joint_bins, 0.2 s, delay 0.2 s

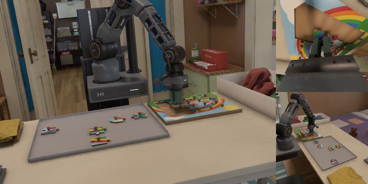R joints -36 36 106 -1 37 91, 439 263 65, 0 0 -100, -82 -58 0, 11. Torso joints 485. Base. Camera 1554 -85 424, -95 16 -26, 19 98 -9

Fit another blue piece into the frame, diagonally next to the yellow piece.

127 130 126 127 128 131 0 128 128 128 128
